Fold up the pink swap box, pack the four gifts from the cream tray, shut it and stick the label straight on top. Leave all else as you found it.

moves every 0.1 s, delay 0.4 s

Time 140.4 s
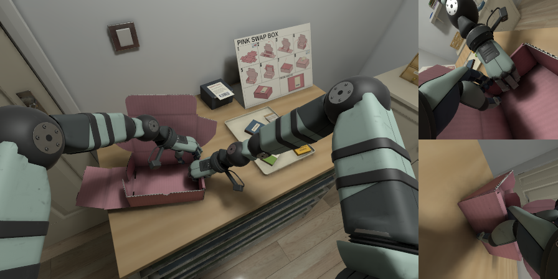C549 R492654342485595528402490484004t513527605i519543605m506543602r490546601e563556318 L486638349501600505404502473031t513481605i517439606m503437607r490440602e443549290 E486549

Rt501511497i500495498m500498499 Lm501502500
Rt501512497
hold
Rt502514496i500494498m500496498 Lm500499500
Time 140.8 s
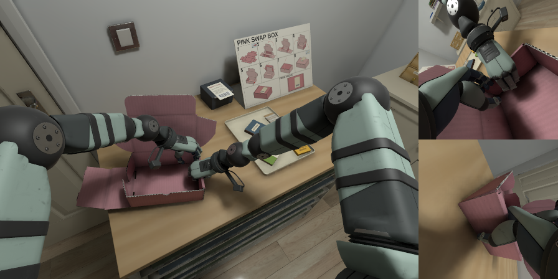C549 R492654342485595528402489483005t512526605i517543605m504544603r490546601e563556319 L485638349501600505404502472030t513481605i518440606m503438606r490440602e443549291 E486549

Rt503526489i499487494m500493496r500499500
Rt506537479i498480489m501489493r501497499
Rt506539477i499478488m501488493r501496499 Lm500498501
Rt507539477m502487492 Li500499499
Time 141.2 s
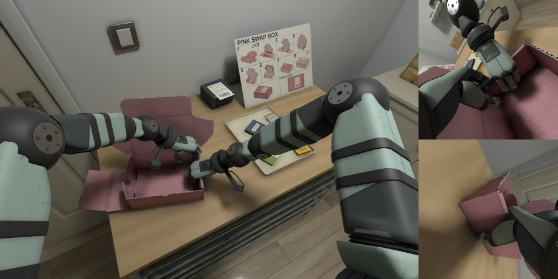C549 R492654342485595528402489483005t512526605i517544605m504544604r489547601e563556319 L485638350501600505404502472028t513481605i518441606m504442606r490440602e443549291 E486549

Ri499477488 Lm500498501
Rt506538478
Lt500501500i500498501m500496502r500498500
L498499496t500503500i500496501m500493502r500497500
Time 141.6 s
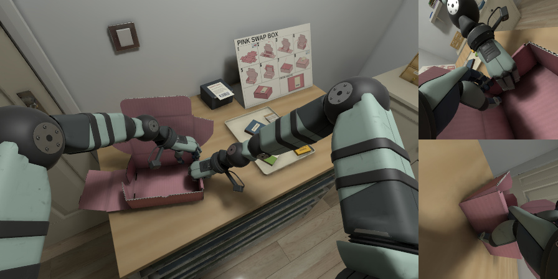C549 R492654342485595528402490483003t512528604i517543605m501544603r490546601e563556319 L485638350501600505404502472028t513481605i518441606m503442605r490440602e443549291 E486549

L496488495i500495501
L490481494503502503500i500498500m501494501e496481491
L482481491510504505500m500499499e494474487
L476484489514505505500m500502499e496474486
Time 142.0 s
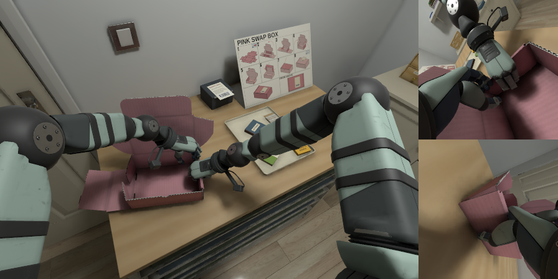C549 R492654342485595528402490483003t512528605i517543606m504544603r490545601e563556319 L485638350501600505404502472028t513481605i518440605m503441605r490440602e443549291 E486549

L473485489515505505500e496475485
L470490489515505506500
L465495489515504506500
L460499488515504506500
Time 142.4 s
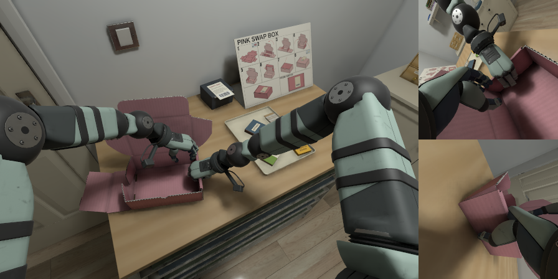C549 R492654341485595527402490483003t512528605i517543606m504544603r490545601e563556318 L481632347496599511403499475036t513484605i518437605m504435606r490437602e441540286 E486549

L457502488515503506500
L455504488516503506500
Rm500486491 L456505488516503506500
L464507490516503506500
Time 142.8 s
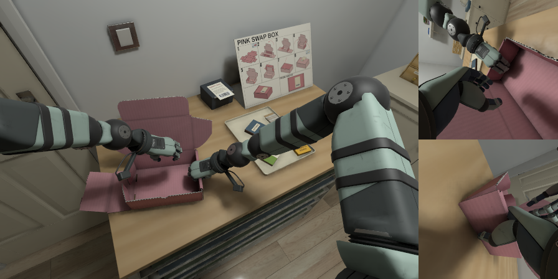C549 R492654341485595527402490483003t512528605i517543606m504544603r490545601e563556318 L467628343489593534402496481035t513484605i518437605m503437606r490437602e439530279 E486549

L474509492516502504500
L481511494516502503500
L483511495516502503500
L488507496511501502500
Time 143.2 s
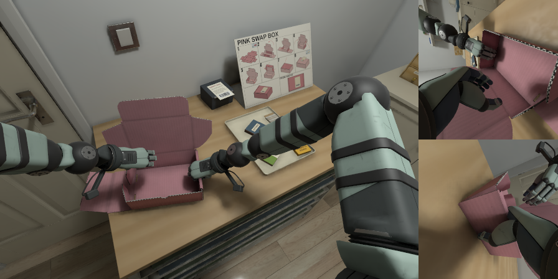C549 R492654341485595527402490483003t512528605i517543606m504544603r490545601e563556318 L450629340484583553402492484035t513484605i518437605m503437606r490437602e430529276 E486549

L496502498505500501500
L500500499
hold
Rt505537480i499478488r500499500 Lt500499500i500501500m500502500r500501500
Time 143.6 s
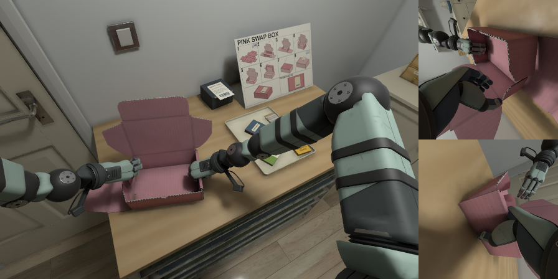C549 R492654341485595528402490483003t512528605i517543606m504544603r490545601e563556318 L438633337482564574402490485035t513484605i518437605m503437606r490437602e419536276 E486549

Rt504531485i499482491m500487492 L500507500t500495500i500505500m500505500r500504500
Rt503527488i499484492m500488492r499500500 L499516501501500501500m500506500r500505500
Rt503524490i499486493m500489493 L499520501502500501500t500495500i500506500m500506500r500505500
Rt502522492i499487494m500490494 L500517501t500496500i500506500m500506500r500505500
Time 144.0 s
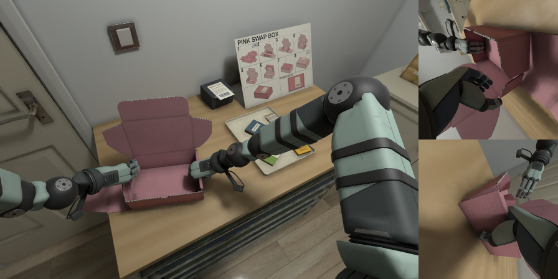C549 R492654341485595528402490483003t512528605i517543606m504544603r490545601e563556318 L437633337481561577402490484035t513484605i518437605m503437606r490437602e417537276 E486549

Rt502521493i498489495m500491495r500500501 L501515500501500500500t500496500i500506500m500506500r500505500
Rt501520493m500492495 L501514499t500496500i500506500m500506500r500505500
Rt502519493i499490496m501492496r501498499 L501514499501500500500t500496500i500506500m500506500r500505500
R501501500r501497499 L501513499t500495500i500506500m500506500r500505500
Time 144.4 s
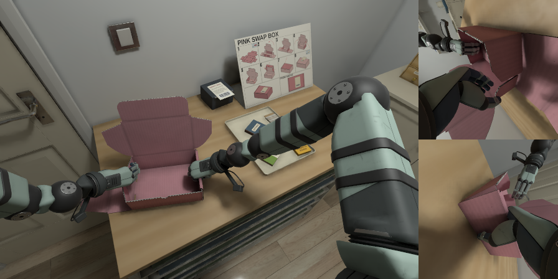C549 R492654341485595528402490483003t512527605i518543605m504544603r489546602e564556318 L437639338481560578402489484025t513480605i518442605m503443606r490442602e415543279 E486549

Rt502518494i501491496m502493496 L500509499t500495500i500506500m500506500r500505500
Ri499490496r500499500 Lt500495500i500506500m500506500r500505500
Rm500493496 Lt500495500i500506500r500505500
L501499499t500495500m500503499r500505500
